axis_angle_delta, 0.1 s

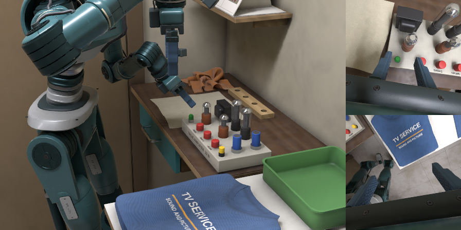R 330 -330 1209, 0 1 -100, 16 -99 -1, 110. L 330 129 927, 56 24 -79, 39 -92 0, 45. Base. Camera 457 -1409 1567, -10 91 -41, 99 11 -1

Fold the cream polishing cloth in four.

right position: 0.0 0.0 0.0
left position: 0.0 0.0 0.0
base: -0.1 0.0 0.1
